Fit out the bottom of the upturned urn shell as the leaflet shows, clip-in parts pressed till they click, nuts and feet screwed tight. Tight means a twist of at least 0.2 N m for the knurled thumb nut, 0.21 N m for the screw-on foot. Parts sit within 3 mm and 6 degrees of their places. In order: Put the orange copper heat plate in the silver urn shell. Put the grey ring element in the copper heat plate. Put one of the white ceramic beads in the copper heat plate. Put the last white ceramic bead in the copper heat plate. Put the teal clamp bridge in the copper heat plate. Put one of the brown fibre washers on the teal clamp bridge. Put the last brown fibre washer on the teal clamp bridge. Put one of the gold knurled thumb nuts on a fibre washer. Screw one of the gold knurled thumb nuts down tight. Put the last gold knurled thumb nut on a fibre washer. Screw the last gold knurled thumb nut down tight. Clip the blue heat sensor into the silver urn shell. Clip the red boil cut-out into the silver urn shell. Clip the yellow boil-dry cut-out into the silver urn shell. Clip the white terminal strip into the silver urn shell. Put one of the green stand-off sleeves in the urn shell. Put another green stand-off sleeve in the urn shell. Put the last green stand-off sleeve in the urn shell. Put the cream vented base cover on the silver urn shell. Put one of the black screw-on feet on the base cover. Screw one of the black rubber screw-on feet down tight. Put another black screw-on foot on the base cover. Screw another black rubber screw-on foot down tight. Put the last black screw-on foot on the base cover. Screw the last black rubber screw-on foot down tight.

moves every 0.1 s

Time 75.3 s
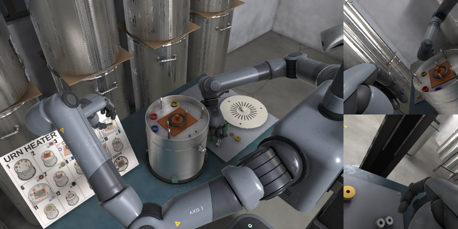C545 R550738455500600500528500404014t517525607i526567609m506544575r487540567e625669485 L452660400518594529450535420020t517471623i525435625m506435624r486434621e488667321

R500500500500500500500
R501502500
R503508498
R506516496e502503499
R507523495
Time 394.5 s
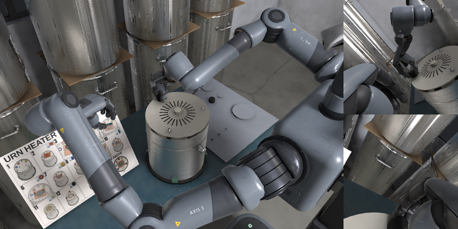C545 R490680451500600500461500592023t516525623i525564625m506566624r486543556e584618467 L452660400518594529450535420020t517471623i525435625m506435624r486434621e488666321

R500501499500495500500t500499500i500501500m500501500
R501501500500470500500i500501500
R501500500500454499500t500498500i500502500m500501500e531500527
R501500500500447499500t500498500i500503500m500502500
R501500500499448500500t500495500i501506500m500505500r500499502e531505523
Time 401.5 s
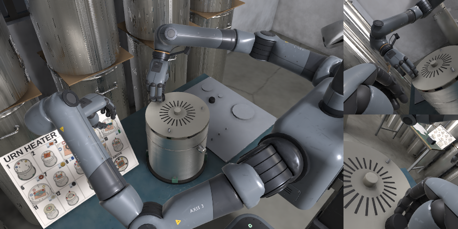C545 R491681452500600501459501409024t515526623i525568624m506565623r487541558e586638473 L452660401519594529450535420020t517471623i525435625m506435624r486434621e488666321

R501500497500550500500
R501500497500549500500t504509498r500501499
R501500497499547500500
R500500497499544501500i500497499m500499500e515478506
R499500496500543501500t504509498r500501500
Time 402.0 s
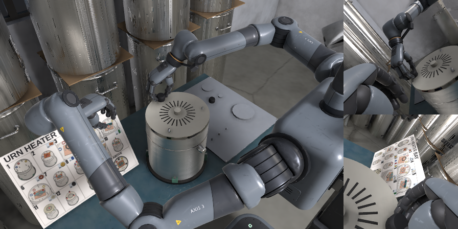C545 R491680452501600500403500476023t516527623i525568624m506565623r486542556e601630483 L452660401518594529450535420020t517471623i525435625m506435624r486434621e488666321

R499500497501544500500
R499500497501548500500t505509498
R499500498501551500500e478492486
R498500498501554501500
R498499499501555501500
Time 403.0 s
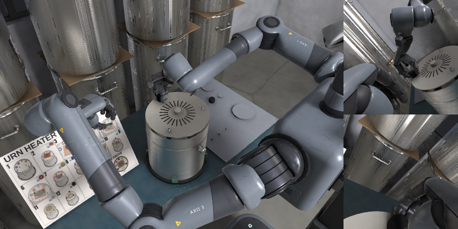C545 R491681451501600499454501589026t516525623i525568624m506566623r486543557e585625471 L452660400518594529450535420020t517471623i525435625m506435624r486434621e488666320

R499500499500451501500t501498500i500503500m500502500e533500526
R500500499500448500500t500498500i500503500m500502500
R500499499500449500500t500498500i500501500m500502500
R501500500499450501500i500499500e521504513
R500499501499452501500e514496507
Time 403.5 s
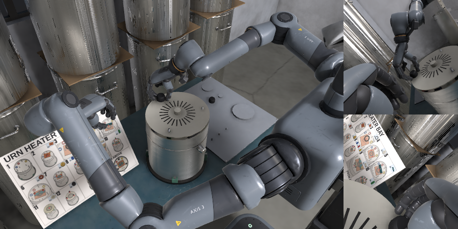C545 R491681450501600500401501513031t517522623i526571624m506569624r486543557e600626482 L452660400518594529450535420020t517471623i525435625m506435624r486434621e488666320

R500498501499455501500t500499500m500501500
R500498500499457501500t500499500i500501500m500502500r500498504
R500500499500457500500t500499500m500502500r500499505e487525496
R500499499500457500500r500499505e479533491
R500500500500455499500r500499503
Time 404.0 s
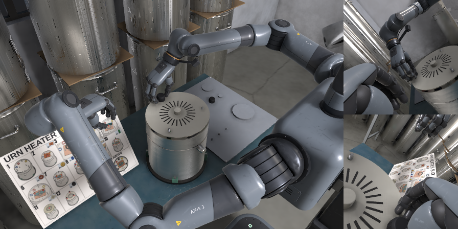C545 R491680450499600500424500435034t517521623i526571624m506571624r487542561e596635480 L452660400518594529450535420020t517471623i525435625m506435624r486434621e488666320

R500500500500451499500
R501499498500452499500i500496501m500496501r500499505
R501499498500459499500i499491501m500491501
R500499499501465500500t500504500i500501500m500500501r500500503
R501498499501472500500t500508499i500501499m500501499r500500499
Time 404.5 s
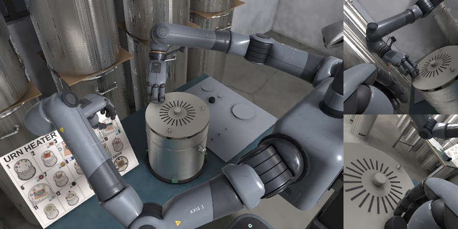C545 R491681450499600500495499400029t517521623i525566625m506566625r487540566e576637463 L452660400518594529450535420020t517471623i525435625m506435624r486434621e488666321

R502499499501485499500t501512498i500501499m500502498r500500497
hold
Rt500512498i500497500m500497500r500500497
Rr500500497
R500498497501505499500i500497499e504498507
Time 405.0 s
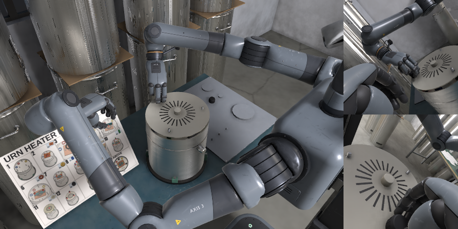C545 R491681451499600500508500400026t517525623i525567624m506567624r487540562e572635456 L452660401518594529450535420020t517471623i525435625m506435624r486434621e488666321

R500499497501519499500t501510498m500498499r500500497e520499529
R501500497500530499500 Le500500500
R502500498499536499500i500498500r500501497e536504541
R501500498499544499500
R501500497500551500500t504510498r500501498
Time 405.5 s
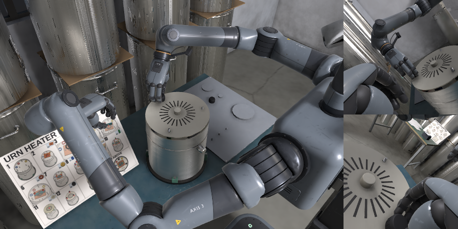C545 R491681451500600500452501412024t515526623i525567624m506565623r487541558e588635475 L452660401519594529450535420020t517471623i525435625m506435624r486434621e488666321

R501500497500549500500t504511498i500496499m500499500r500501498e539485525
R501500497499546500500
R500500497500544500500r500501499
R500500497500543501500t504510498
R500500497500543501500t505510498e503496501
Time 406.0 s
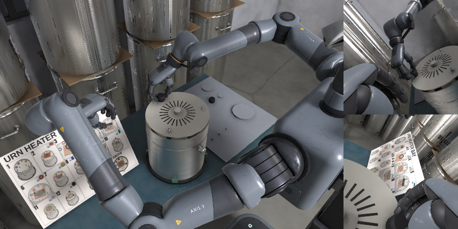C545 R491681451501600500402501480023t515526623i525567624m506565623r486543556e601626482 L452660401518594529450535420020t517471623i525435625m506435624r486434621e488666321

R500500497500546500500
R499500497501551500500
R498500498501554500500
R498499498501555500500
R498499499502556500500e464496472
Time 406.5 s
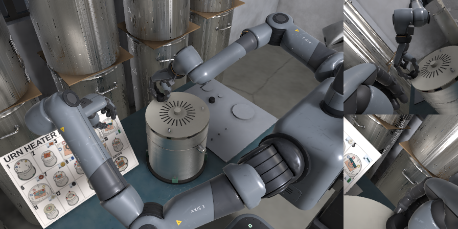C545 R491681451501600499427501568023t516527623i525568624m506565623r486543556e592626477 L453660400518594529450535420020t517471623i525435625m506435624r486434621e488666321

R498499499502552500500t503507499
Rt501503500i500498500m500499500
R498499499501500500500t500499500i500501500m500501500
R498500499501474501500t500499500i500501500m500501500
R499500499500456501500t500498500i500502500m500502500e529497524
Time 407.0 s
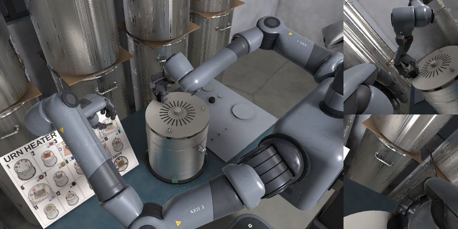C545 R491681451500600500449500586026t516525624i526569624m506567624r486543556e586626472 L452660400518594529450535420020t517471623i525435625m506435624r486434621e488666320

R500500499500449500500t500498500i500503500m500502500
R500499499500448500500t500497500m500503500
R499499499500449500500i500501500e525505516
R499499500499450501500t500498500e518499510
R500499501499453501500t500498500i500501500m500502500r500499505
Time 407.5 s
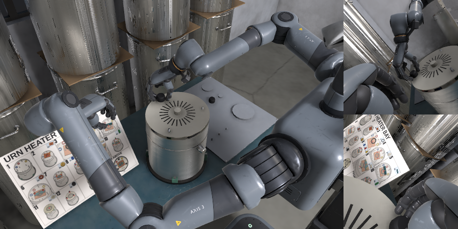C545 R491681450501600500400501505032t516522624i526572624m506570624r486543556e600626482 L452660400518594529450535420020t517471623i525435625m506435624r486434621e488666320

R500498501499456501500m500502501r500497506
R500499500499458500500m500502501r500498507
R499500499500458500500t501499500r500499505e485529494
R500500499500456500500r500500504
R501500500500453499500
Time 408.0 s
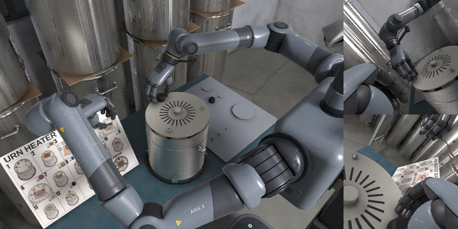C545 R491681450499600500429500430036t517520624i526573624m506572624r487540565e595636480 L452660400518594529450535420020t517471623i525435625m506435624r486434621e488665320

R500499499500450499500t500503500i500499500m500498500r500500502
R500499499500455499500t500508500i499493500m500492500
R500499499500462499500t500501500i499495500m500495500
R501499499501467499500t500504499i500501500m500500499r500500499
R502499498501477499500t500507498i500502500m500501499r500500497
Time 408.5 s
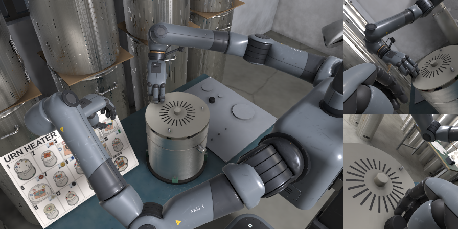C545 R491681451499600500499500400029t517522624i525568624m506567624r487540566e574636461 L452660400518594529450535420020t517471623i525435625m506435624r486434621e488665320

R502499498501490499500t500510498i500500499m500500499
Rr500500497
Rt500511498i500496499m500497499r500500497
Ri500497500r500500497
R500498497501509499500m500497500r500500497e508498514
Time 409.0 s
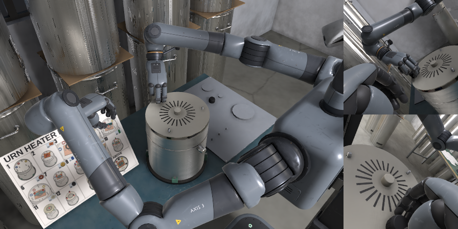C545 R491681451499600500508500400026t517525623i525567624m506567623r487540562e572635456 L452660401518594529450535420020t517471623i525435625m506435624r486434621e488665321

R500499497500523499500t501510498r500500497
R501499497500532499500
R502499497500538499500r500501498
R502500497500547499500r500501498e542497538
R502500496499551500500t503509498
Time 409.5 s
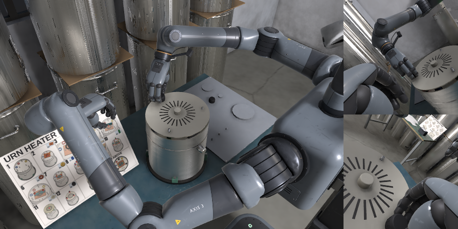C545 R491681451501600501447501415024t515526623i525567624m506564623r487541558e589636476 L452660401519594529450535420020t517471623i525435625m506435624r486434621e488665320

R502500496499548501500t504511498i500496499m500498499r500501499e535480522
R501500496499546500500e525475512
R500500497499544500500t504510498r500502499e516479506
R500500496500543500500m500498500e508491503
R500500496500544500500t504510498e500500500
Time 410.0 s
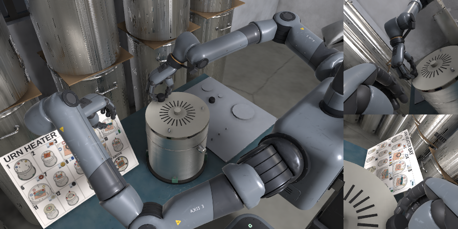C545 R491681451501600500401501485023t515526623i525567624m506565623r486543556e601626482 L452660400518594529450535420020t517471623i525435625m506435624r486434621e488665321

R500500497500548500500
R499500497501552500500
R499500497501554500500
R499500498501555501500e466496476
R498499499502556500500
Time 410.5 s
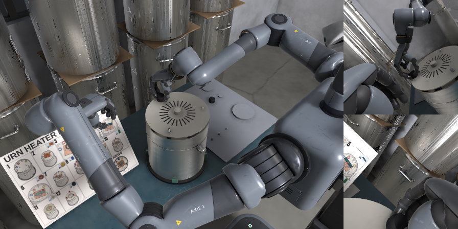C545 R491681451500600499432501573023t516527623i525568624m506565624r486543556e591625476 L452660400518594529450535420020t517471623i525435625m506435624r486434621e488666321

R498499499502547500500t503506499i500497500m500498499
R498499499501520500500t501502500i500499500m500499500
R498500499501491501500t500499500i500501500m500501500
R498500499500467501500t500499500i500501500m500501500e521496518
R499500499500454500500t500498500i500502500m500502500
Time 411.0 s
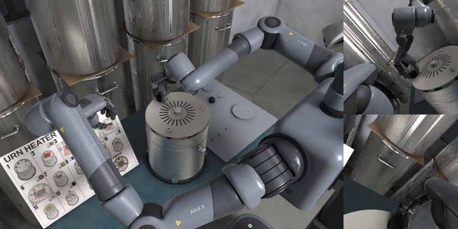C545 R491681451500600499444501583026t516525623i526569624m506567624r486543556e587625473 L452660400518594529450535420020t517471623i525435625m506435624r486434621e488666321

R500500499500449500500t500498500i500503500m500502500
R500500498500447500500t500497500m500503500e529504520
R500499499499448501500i500501500
R500499500499449501500i500499500e517498509
R500499501499453501500t500499500i500499500m500502500r500499502
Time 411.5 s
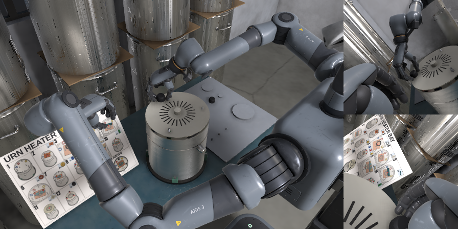C545 R491681450501600500400501498032t516522623i526571624m506570624r486543556e601626482 L452660400518594529450535420020t517471623i525435625m506435624r486434621e488666320

R499498500499457500500t501499500i500501500m500502500r500498505
R499499499500458500500m500502500r500497506
R500500499500457500500t501499500r500498506e481533492
R501500500500455499500r500499504
R501500500500451499500
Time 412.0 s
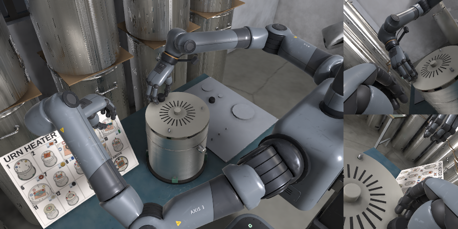C545 R491681450500600501434500425036t517520623i526572624m506572624r487540564e594637479 L452660400518594529450535420020t517471623i525435625m506435624r486434621e488666321

R500499499500451500500t500505500i500497500m500496500r500500503
R500500498500458499500t500510500i499491500m500491500
R500499498500464499500t500503500i500501500m500499500
R501498498500470499500t500505499i500501500m500501500r500500499
R502499497501482499500t500508498i500501500m500502499r500500497
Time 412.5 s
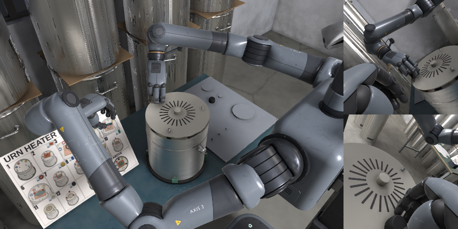C545 R491681451499600499502499400030t517523624i526570624m506569624r487540566e573636459 L452660401518594529450535420020t517471623i525435625m506435624r486434621e488666321

Rm500499499
Rt500512498i500495499m500496499r500500497
Rr500500497
R500498497501503499500t501511498m500497500r500500497e502496503
R500499497501516499500i500497500m500498500r500500497e516497525
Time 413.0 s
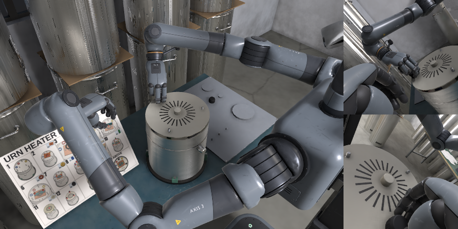C545 R491681451499600500506500400025t517525624i525567624m506566623r487540561e572635457 L452660401518594529450535420020t517471623i525435625m506435624r486434621e488666321

R500499497500528499500t501511498r500500497
R503500497499534499500i500498500
R503500497499542499500r500501498
R502500497500550499500t504510498
R501500496500550500500r500501499
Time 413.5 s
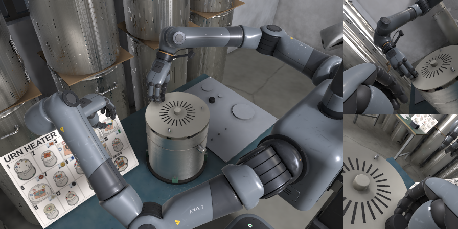C545 R491681451500600501439501421023t514526623i525567624m506564623r487541558e592634477 L452660401518594529450535420020t517471623i525435625m506435624r486434621e488666321

R501500496499547500500i500497499r500501499
R501500496499544500500r500501499
R501501496499543500500r500501499e512483505
R501501495500543500500e504500503
R500501496501546500500t505509498e495509499
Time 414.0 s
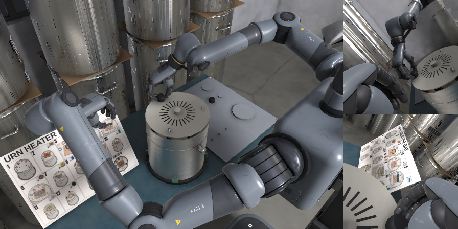C545 R491681451501600500400501493023t515526623i525567624m506565623r486542556e601627482 L452660401518594529450535420020t517471623i525435625m506435624r486434621e488665321

R499501497500550500500e484505492
R499500497501553501500m500498499
R499500497501555501500
R498500498501556500500t503508498e464495473
R498499498501554500500t503507499e461489466
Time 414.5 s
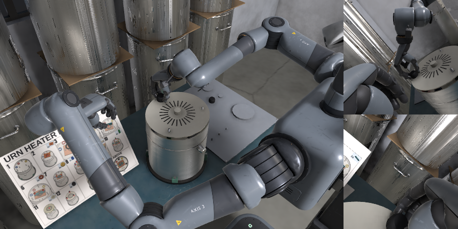C545 R491681451500600498440501580023t516527623i525568624m506565623r486542556e589628475 L453660400518594529450535420020t517471623i525435625m506435624r486434621e488666321

R498499498502534500500t501503500i500498500m500499500
R498499499502505500500t501500500i500501500m500501500
R499500499501478500500t500499500i500501500
R499500499500459500500t500498500i500502500m500501500
R500500499500451500500t500498500i500502500m500502500e532500525
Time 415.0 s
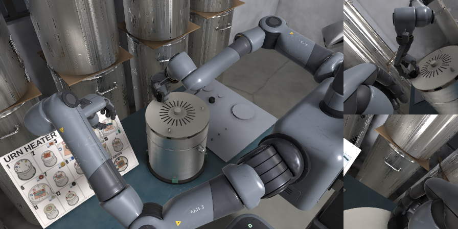C545 R491681451501600500436501577027t516525623i526569624m506567624r486542556e589626474 L452660400518594529450535420020t517471623i525435625m506435624r486434621e488666320

R500500499499448501500t500497500i500503500m500503500
R500500498499447500500i500501500
R500500499500448500500t500497500i500501500m500502500r500499502e520499511
R500499501499451501500i500501500m500502500r500499505
R500498501499456501500m500502501r500499505
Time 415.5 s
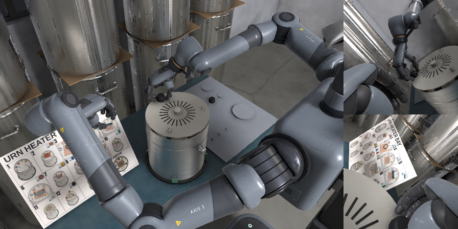C545 R491681450500600501401500489033t516522623i526572624m506571624r487542558e601627482 L452660400518594529450535420020t517471623i525435625m506435624r486434621e488666320

R500499500499458500500r500499506
R500500499499458500500t501499500r500499505
R500500499500456500500m500501500r500499504
R500499500500453499500
R501499499500450499500t500502500i500499500m500498500r500500502
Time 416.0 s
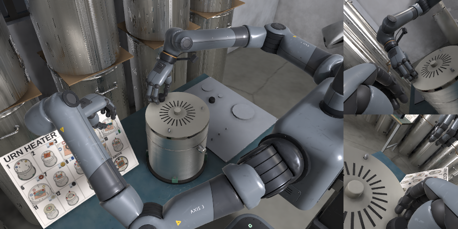C545 R491681450499600500441500419036t517520623i526572624m506573624r487540566e592636477 L452660400518594529450535420020t517471623i525435625m506435624r486434621e488666321

R501500498500454499500t500508500i499494500m500492500
R500500499500461499500t500506500i499495500m500495500
R500499499501465500500t500505499i500499500m500500499r500500499
R501499498501476499500t500507498i500501499m500502499r500500497
R502499497501490499500t500509498i500500499m500500499
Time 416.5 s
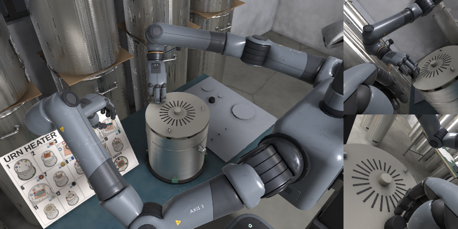C545 R491681451499600499506499400030t518523624i526569624m506569624r487540566e572635457 L452660400518594529450535420020t517471623i525435625m506435624r486434621e488666321

Rt500509498r500500497
Rt500511498i500497500m500497500r500500497
Rm500497500r500500497
R499498497501509499500t501510498i500497500r500500497e508496512
R500499497501524499500r500500497
